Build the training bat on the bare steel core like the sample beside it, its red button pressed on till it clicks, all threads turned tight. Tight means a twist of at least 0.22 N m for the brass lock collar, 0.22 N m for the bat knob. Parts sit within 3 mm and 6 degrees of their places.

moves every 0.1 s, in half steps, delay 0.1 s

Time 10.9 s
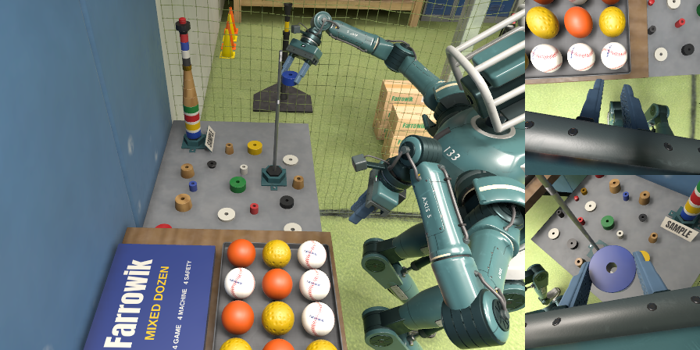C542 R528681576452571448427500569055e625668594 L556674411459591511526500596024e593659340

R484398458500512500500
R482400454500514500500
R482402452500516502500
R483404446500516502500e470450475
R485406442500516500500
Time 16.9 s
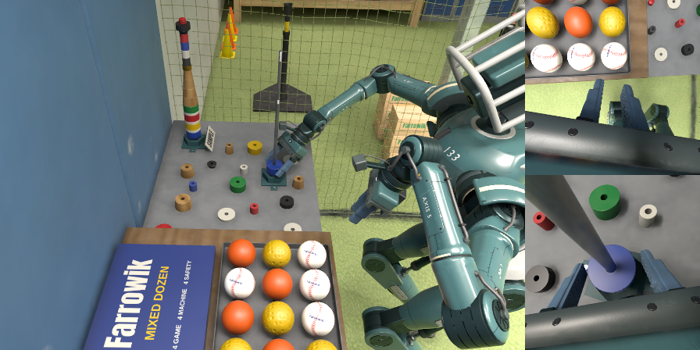C542 R516746535436571469457501591074e614685588 L556674411459591511526500596024e592659340

R525492514500498500500
R544484528500494500500
R557478540500486500500
R558478550500478500500
R547480553500472500500
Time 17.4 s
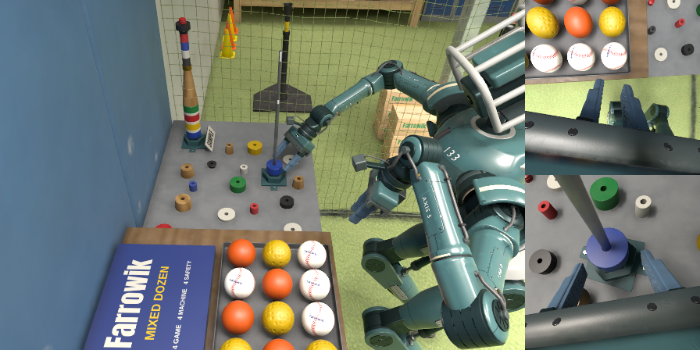C542 R524743540438571467453500588074e622682592 L556674411459591511526500596024e592659340

R535480554500468500500
R524482548500464500500
R516486546498462500500
R512490543498460500500
R508496541500460500500
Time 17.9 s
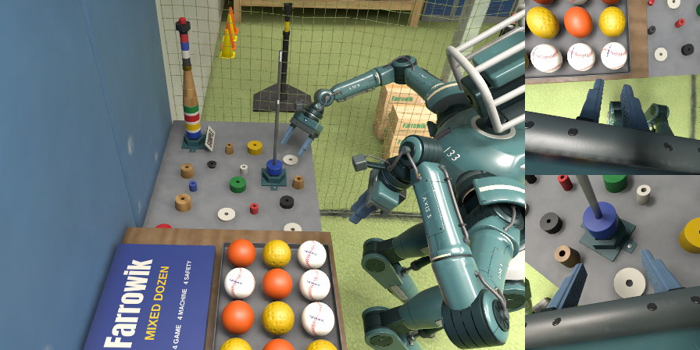C542 R533739553448571453433500574074e632680595 L556674411459591511526500596024e592659340

R505502535500464502500
R502510526500470502500
R500518516500478500500
R497526506500486500500
R496528498500492500500
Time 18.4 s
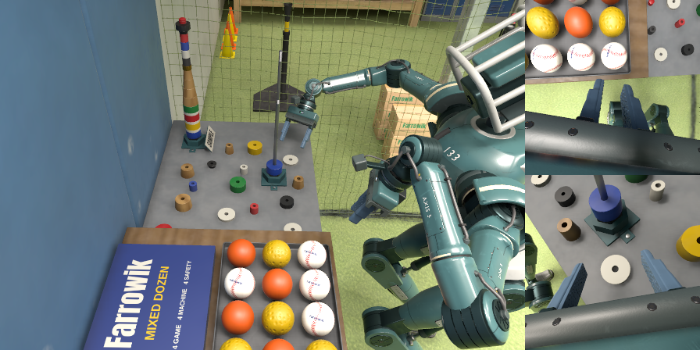C542 R534740562466570438413500549074e626683593 L556674411459591511526500596024e592659340

R496518496
R498506498
hold
hold
R499510494
R499520488e496502498
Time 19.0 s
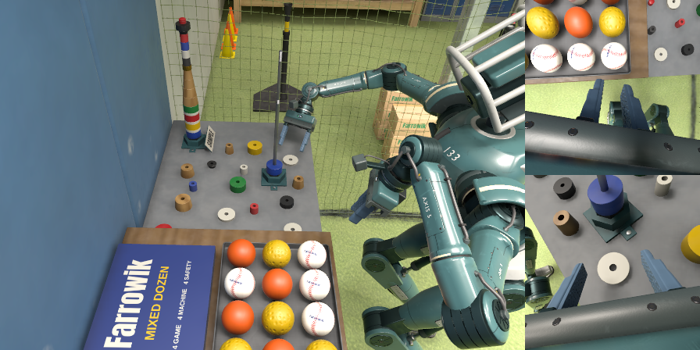C542 R534744562468570437411500546074e624685592 L556674411459591511526500596024e592659340

R498538482e490506495
R498548482
R499548486502500500500
R500536496
R500518500
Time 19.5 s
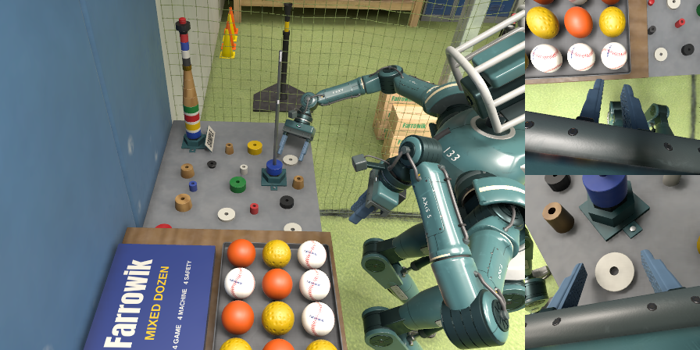C542 R533753558468571437411500546074e622688591 L556674411459591511526500596024e592659340

hold
hold
R500500500500500500467
hold
hold
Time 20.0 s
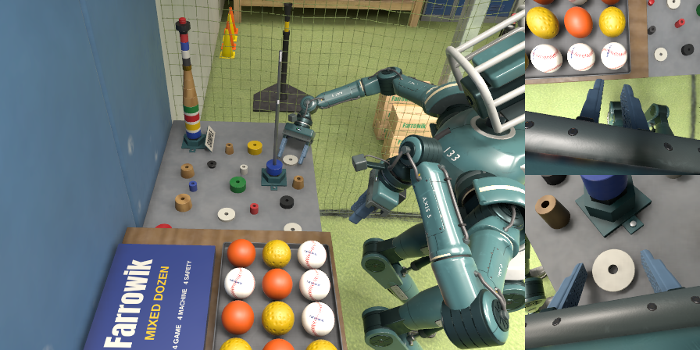C542 R533755558468571437411500546069e621689590 L556674411459591511526500596024e592659340

hold
hold
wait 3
R500484500
R500466500
R500440502
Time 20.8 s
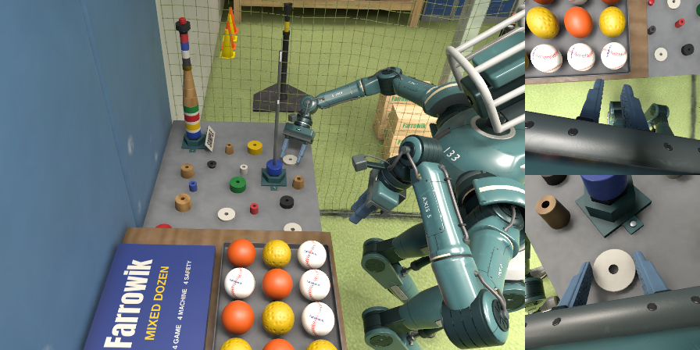C542 R533755558468571437411500546056e621688590 L556674412459591511526500596024e592659340

R498420502
R496402504500502500500
R495392506
R495390508500504500500
R493390507498504500500
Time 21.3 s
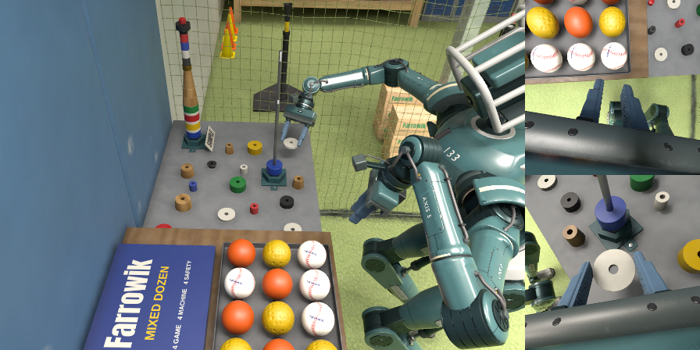C542 R533733559467571438412500547056e625681593 L556674411459591511526500596024e592659340

R491390505498506500500
R491392507500506500500e498468502
R491390505500508500500e494466501
R490390503500508500500e488468497
R488390501500510500500e488466495
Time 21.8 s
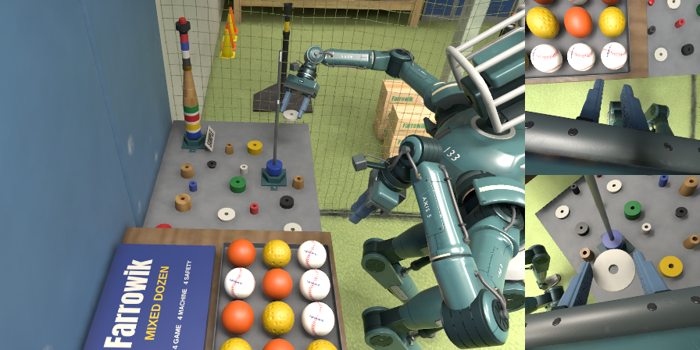C542 R531704561463571439414500552056e626673594 L556674411459591511526500596024e592659340

R488390499500510500500
R490392497500512500500
R489390493500514500500
R487392489500516500500
R487390485500518500500
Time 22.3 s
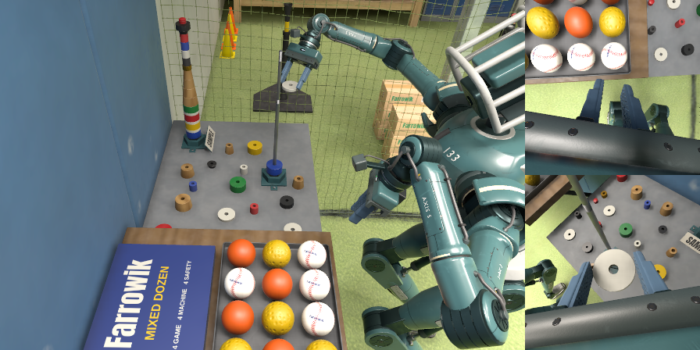C542 R528675560458571443420500560056e621664592 L556674411459591511526500596024e592659340

R488392481500520500500
R488394477500520500500
R489396471500522500500
R487396465500526502500e481440472
R486404456500530502500
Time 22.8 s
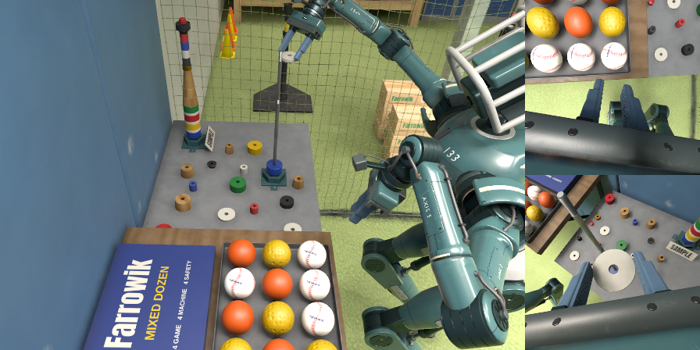C542 R525647555449571452432501573056e614652586 L556674412459591511526500596024e592659340

R485410448500530500500
R483430444500530500500
R481454444502526500500
R480486454500520500500
R480512462500512500500
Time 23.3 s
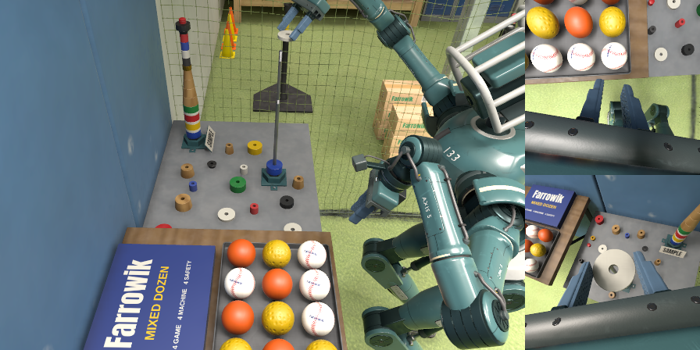C542 R521627541438571467453500588056e609638577 L556674411459591511526500596024e592659340

R480528476
R485530487
R492520495
hold
hold
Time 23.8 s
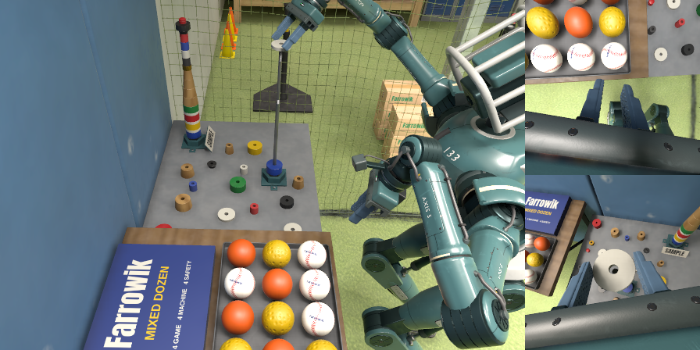C542 R517632535436571470458500591056e606638576 L556674412459591511526500596024e592659340

hold
R500502500
R500504500
R500508498
R500510500
R500512500
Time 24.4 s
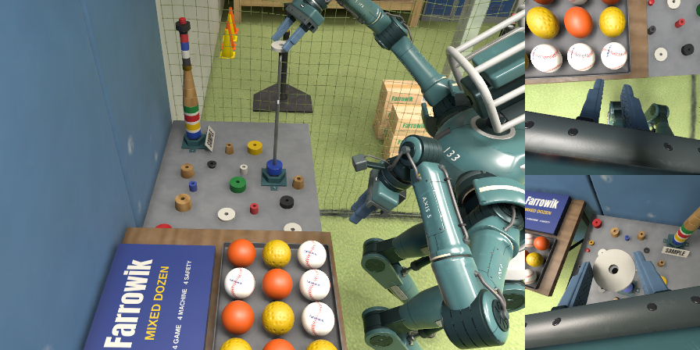C542 R517633535436571470458500591056e607639576 L556674411459591511526500596024e592659340

R500512500500498500500
R500512500
R500512500
R500510500
hold
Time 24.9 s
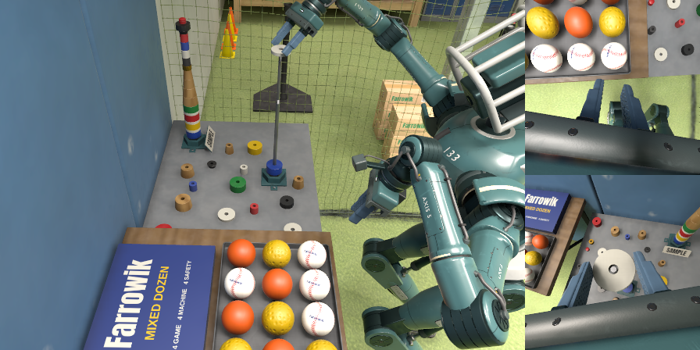C542 R517636535436571469457500590056e607641578 L556674411459591511526500596024e592659340

R500502500
hold
hold
R500514500
R500530500
R500558500
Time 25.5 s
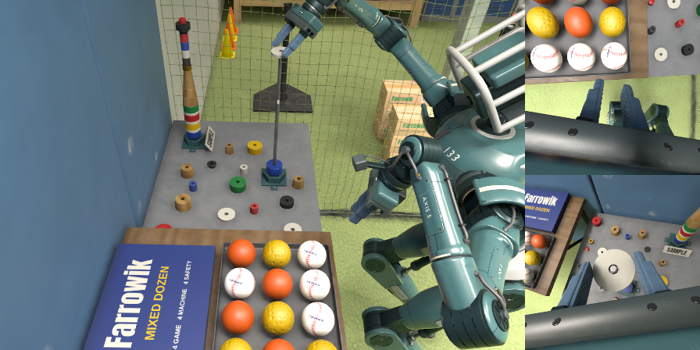C542 R517637535436571470457500590056e607642578 L556674411459591511526500596024e592659340

R500580500
R500596500e523540530
R500606500e523540528
R500608500
R500610500
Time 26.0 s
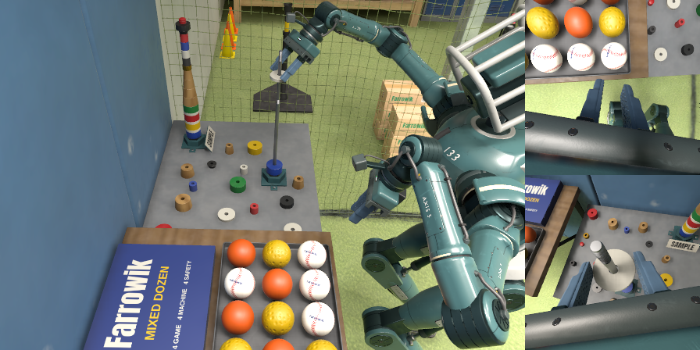C542 R517658535436571470457500590056e612651585 L556674412459591511526500596024e592659340

R500608500
R502608500
R500608500
R500610500e511530509
R500608500
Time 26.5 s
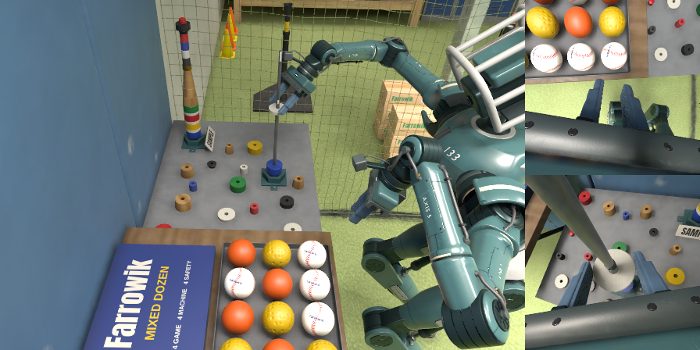C542 R517684535436571470457500590056e615662589 L556674411459591511526500596024e593659340

R500606500
R500608500
R500610500
R502608502
R500604500
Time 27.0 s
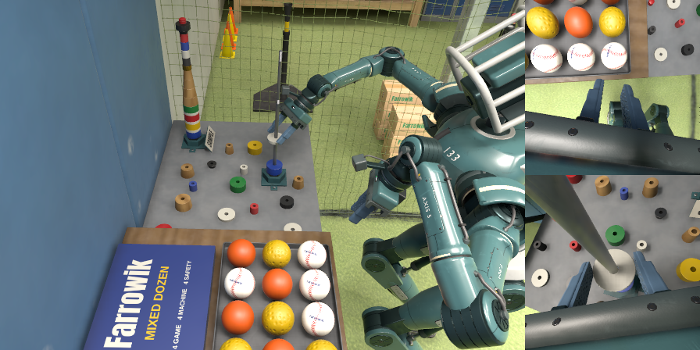C542 R516716535436571469457500590056e616671590 L556674411459591511526500596024e592659340

R500592500e492528495
R500576500e492520495
R500552502e492514495
R500534500500500500518
R500514500
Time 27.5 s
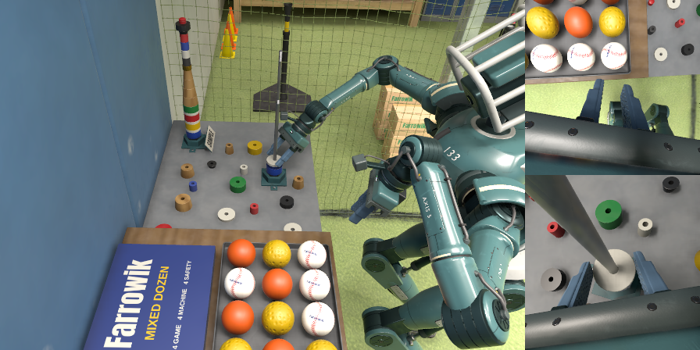C542 R516738535436571469457500590056e614678589 L556674411459591511526500596024e592659340

R502506500
hold
hold
hold
R511496507
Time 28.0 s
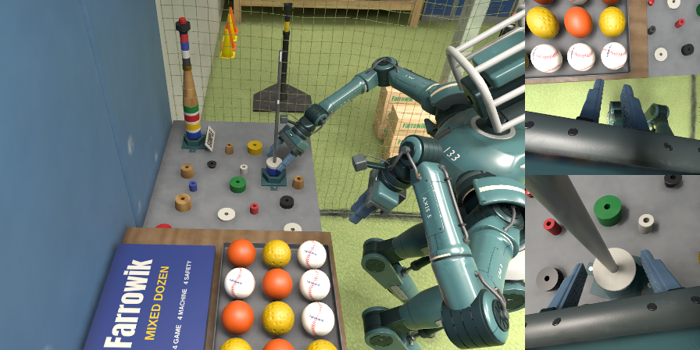C542 R517740535436571469457500590074e614679589 L556674411459591511526500596024e592659340

R522494518
R529488537
R527486555500502500500
R511484573500504500500
R490484587500504500500
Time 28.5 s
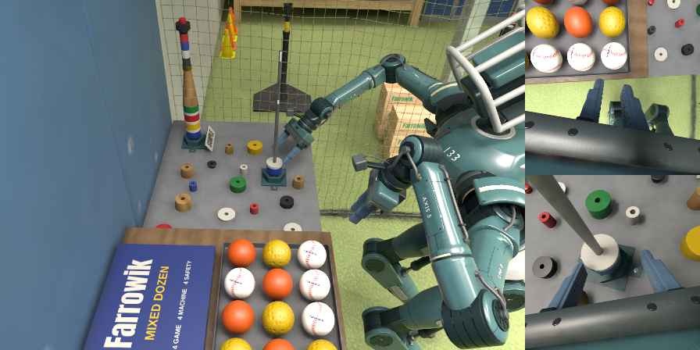C542 R522738542436571470458500591074e621677592 L556674411459591511526500596024e592659340

R469484595500504500500
R454488598500504500500
R445500593
R440508585
R443520567500496500500
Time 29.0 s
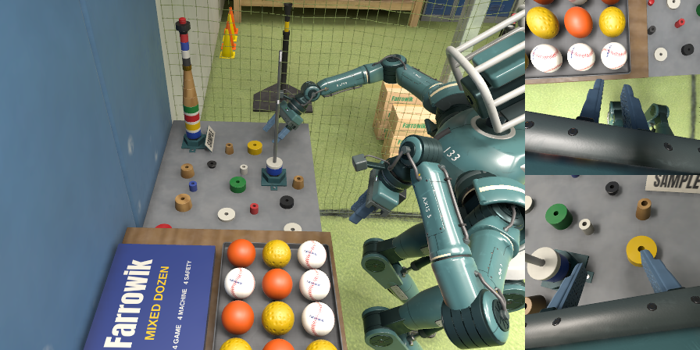C542 R514735567435571472461500592074e622678592 L556674411459591511526500596024e592659340

R451530550500494500500
R465536527502494500500
R477532510
R490520501
R496506500500500502500
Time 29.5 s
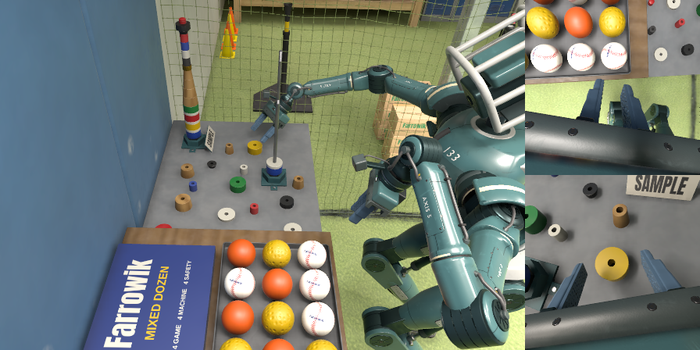C542 R503742578436571470457500590074e610685586 L556674411459591511526500596024e592659340

hold
R500500502500500500500
hold
R500500500
R500500498
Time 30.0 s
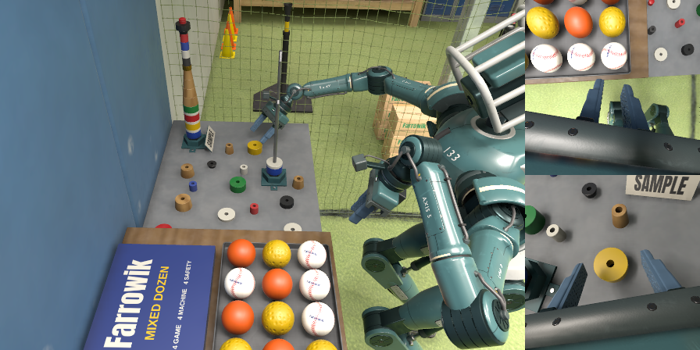C542 R502743578436571469457500590074e610686586 L556674411459591511526500596024e592659340

R495508493
R489520489
R485538485
R485548485
R491548489
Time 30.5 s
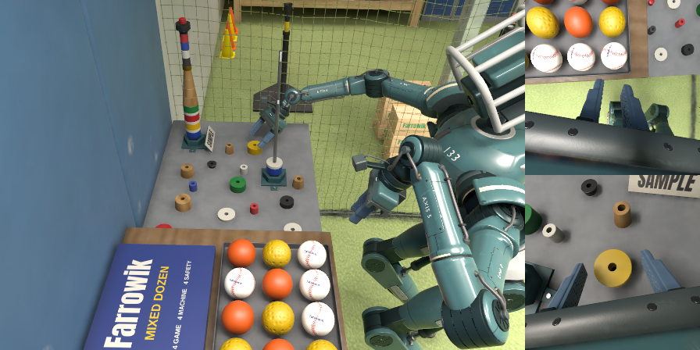C542 R500748575436571469457500590074e607688584 L556674411459591511526500596024e592659340

R496536498
R498518500
R500506500
hold
R500500502500500500467
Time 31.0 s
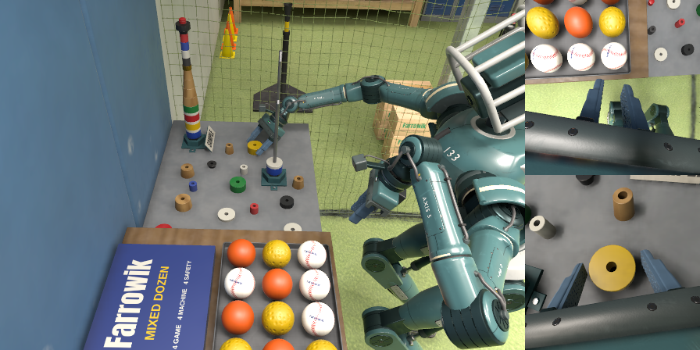C542 R499754574436571469457500590074e605692581 L556674411459591511526500596024e592659340

R500500500
hold
hold
hold
hold
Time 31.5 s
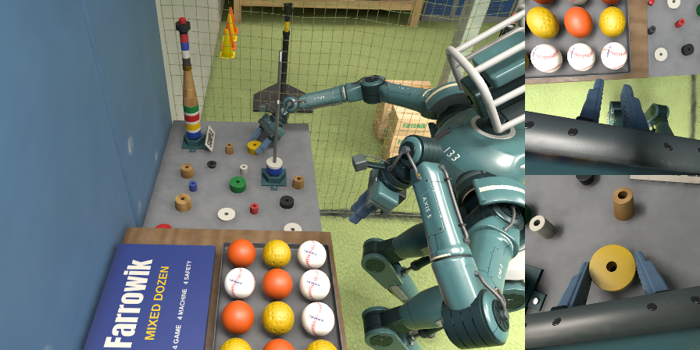C542 R499754574436571469457500590056e605692581 L556674411459591511526500596024e592659340

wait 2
R500484500
R500466502e505474511
R500438500
R502414502500502500500
R506398501
R508390503500502500500
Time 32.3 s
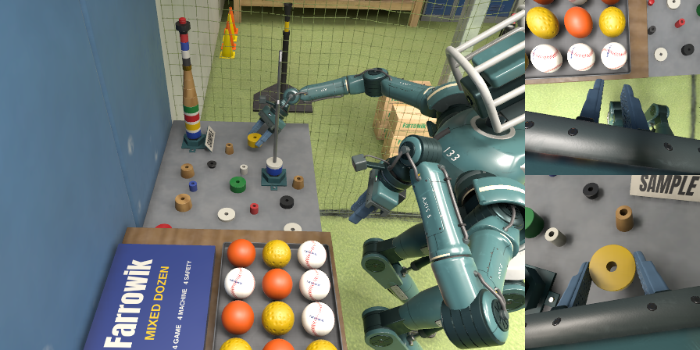C542 R499743574436571470458500591056e607685584 L556674412459591511526500596024e592659340

R508388501
R508388501
R510388499
R512388499
R515388495
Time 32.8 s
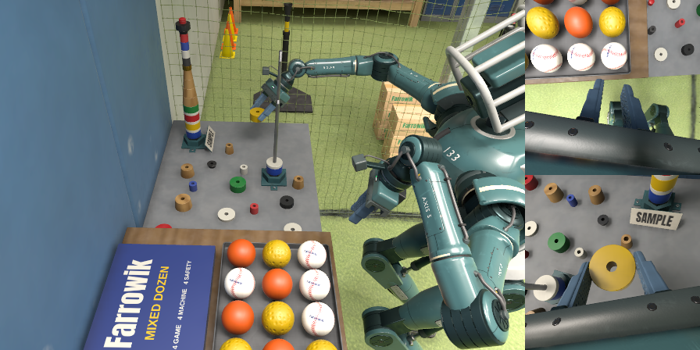C542 R501714575436571471458500591056e612673588 L556674411459591511526500596024e592659340

R515388493e510456503
R517388492e508456501
R517390488500498500500e504458496
R518392484500496500500e501462494
R518392480500496500500e497462492
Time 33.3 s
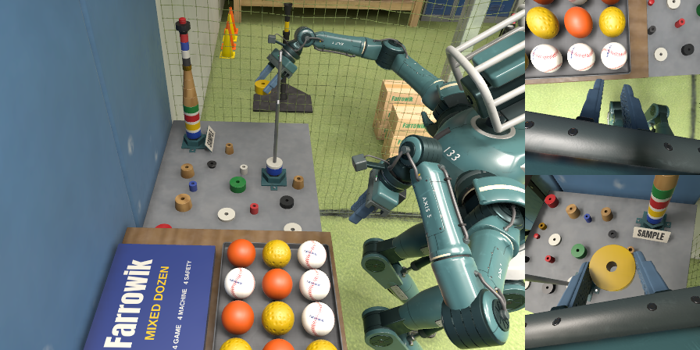C542 R505688573436571471458500591056e615662589 L556674411459591511526500596024e592659340

R518392476500496500500e495460489
R521394472e495458487
R522396464500498500500
R522396458
R520400454
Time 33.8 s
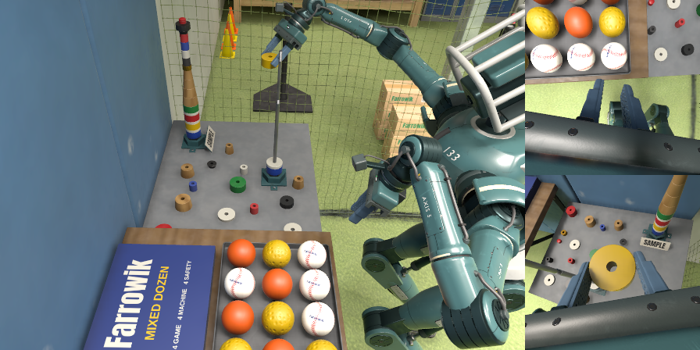C542 R511658566437571469455500590056e613651586 L556674412459591511526500596024e592659340

R521404448
R522408440
R520416434500504502500
R517430427500506502500
R513448425500506500500
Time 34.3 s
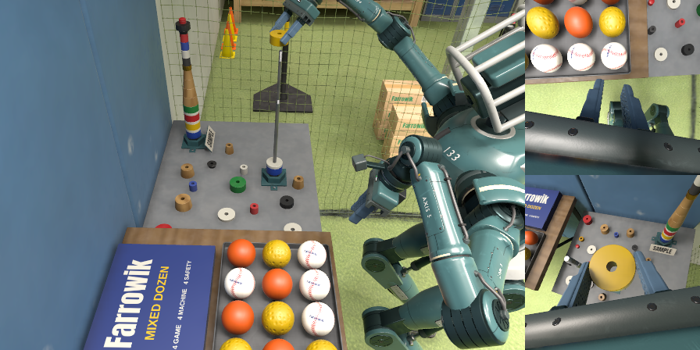C542 R517633552436571469456500590056e611640580 L556674411459591511526500596024e592659340

R504474432e494472477
R497500447
R493520467
R492526483500498500500
R495516493
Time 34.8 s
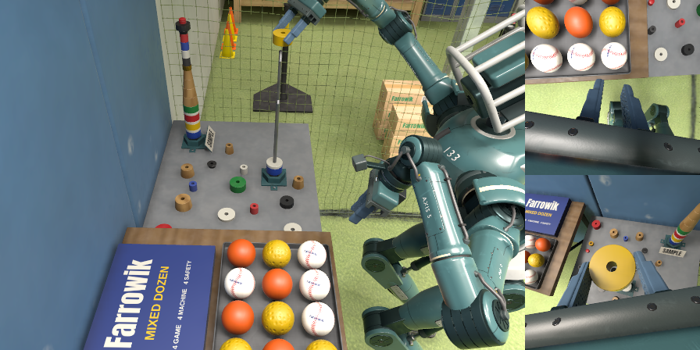C542 R517628536436571471459500591056e609634575 L556674411459591511526500596024e592659340

R498506498500498500500
hold
hold
R502504500
R502510498
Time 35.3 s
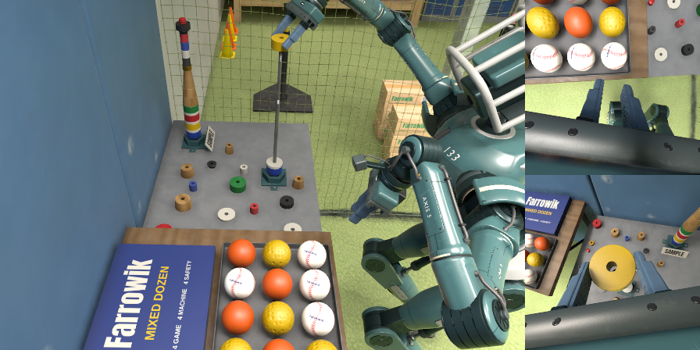C542 R517631535436571470457500590056e608635575 L556674412459591511526500596024e592659340

R502516498
R500516500
R500520500
R500530500
R500550500
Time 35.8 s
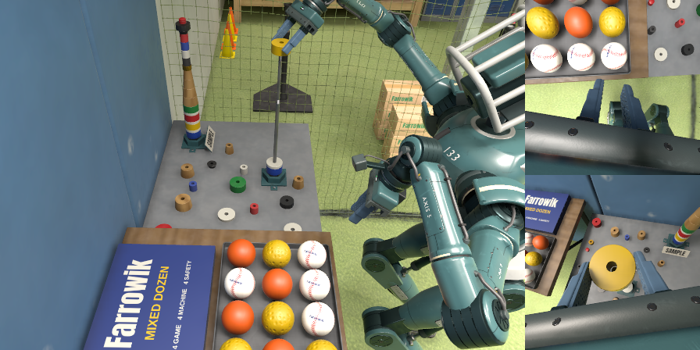C542 R517634535436571470457500590056e609637577 L556674411459591511526500596024e592659340

R500572502
R500592500
R500604500
R500606500e523542528
R502608500e522538524
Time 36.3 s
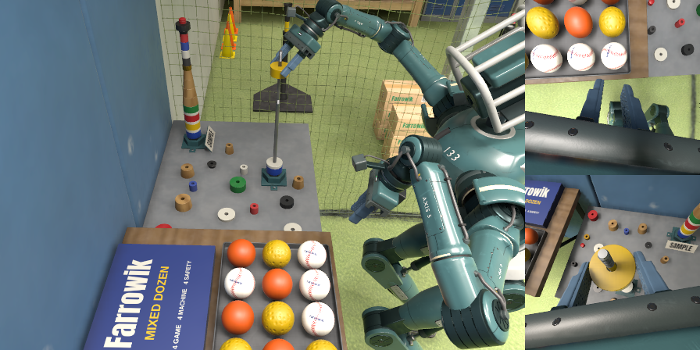C542 R517654535436571470458500591056e612647584 L556674411459591511526500596024e592659340

R502608500e516538520
R500608500e512540517
R500610500e513538515
R500606500
R500606500
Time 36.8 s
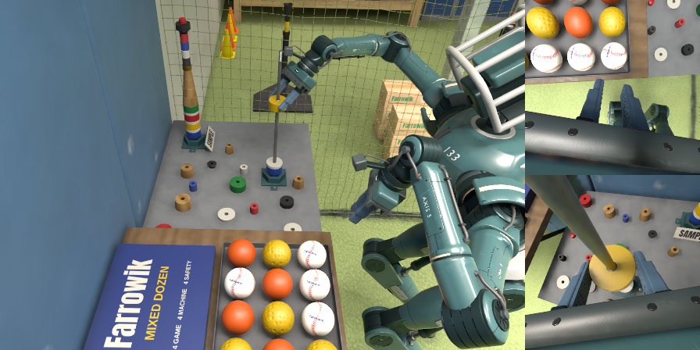C542 R517680535436571470457500590056e616657589 L556674412459591511526500596024e592659340

R500608500
R502608500
R502610500
R500606500e494526499
R500604500
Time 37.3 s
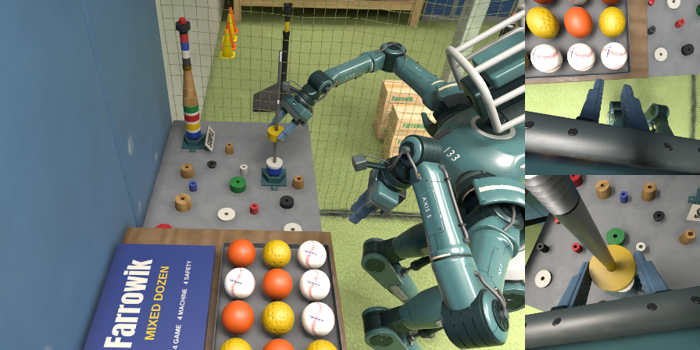C542 R517712535436571470458500591056e616667590 L556674411459591511526500596024e592659340

R500590500
R502576500
R502554500
R500534500500500500518
R500516500
